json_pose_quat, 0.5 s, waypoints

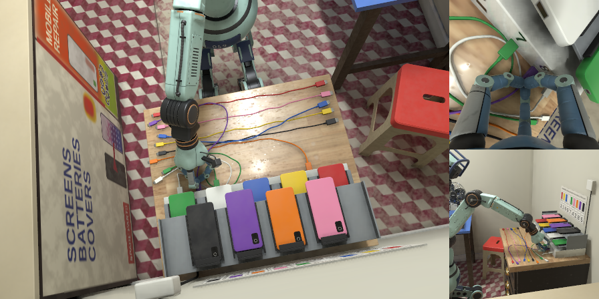R 641 -160 17, 54 -3 -84, 26 -94 20, 0, tips 0 -8 133, 7 4 131, -6 6 133. Base. Camera 867 -41 1054, -28 -2 -96, 17 98 -7
{"arm": {"position": [0.641, -0.160, 0.017], "rotation": [0.060, 0.947, 0.156, 0.274], "gripper": 0.000, "thumb": [0.000, -0.008, 0.133], "index": [0.007, 0.004, 0.131], "middle": [-0.006, 0.006, 0.133]}, "base": [0.000, 0.000, 0.000]}

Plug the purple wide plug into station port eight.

{"arm": {"position": [0.653, -0.160, 0.018], "rotation": [0.067, 0.936, 0.150, 0.312], "thumb": [0.000, 0.000, 0.128], "index": [0.001, 0.000, 0.126], "middle": [0.004, -0.002, 0.125]}}
